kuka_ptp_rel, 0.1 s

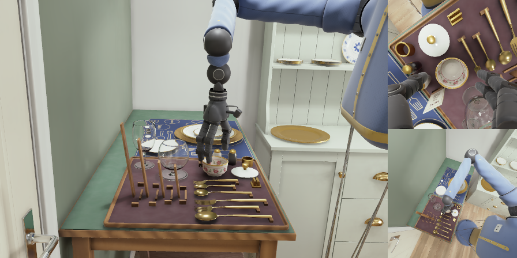R joints 97 25 -112 123 -71 -4 120, 577 -47 94, -1 0 -100, 41 91 0, 110, tips 0 -67 177, 15 66 178, -15 66 178. Torso joints 891. Base. Camera 475 1109 510, 15 -95 -28, -99 -16 3

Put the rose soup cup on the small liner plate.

PTP_REL {A1 -0.92, A2 0.03, A3 -0.41, A4 -0.49, A5 0.32, A6 -0.96, A7 -0.56}
GRIP(107.8)
SET_thumb({thumb_x 0.0, thumb_y 4.8, thumb_z 0.2})
SET_index({index_x 0.0, index_y -1.3, index_z 0.0})
SET_middle({middle_x 0.0, middle_y -1.3, middle_z 0.0})
